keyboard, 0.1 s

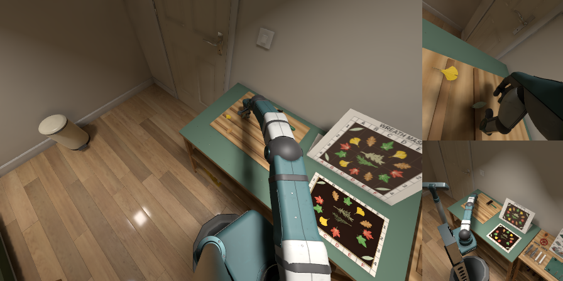R 221 740 632, 12 99 2, -12 0 99, 21, tips 16 22 106, 17 72 107, 6 43 74. Base. Head 58 60. Camera 788, 0 87 50, 100 0 0

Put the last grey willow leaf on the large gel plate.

> a2 f11 k1
